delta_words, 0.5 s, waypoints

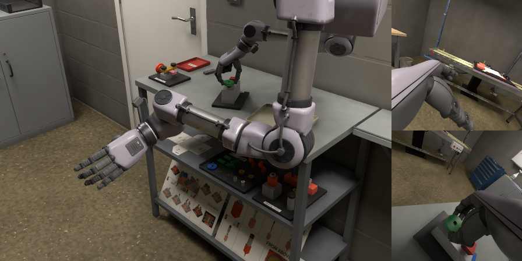R 110 632 1519, 2 100 -1, -100 2 5, 34, tips 14 23 124, 23 72 125, 5 71 125, -11 40 63, -27 38 57. L -280 558 856, -85 51 14, 24 12 96, 96, tips 15 12 123, 26 -105 124, 5 -106 125, -16 -106 122, -40 -102 103. Base. Camera 734, -2 49 87, 100 4 0

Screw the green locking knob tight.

R left 2 tipaway 1 cw 67 close 14t504516496i499490498m500492498r500500495l500501496 L left 1 tipaway 0 B500500500
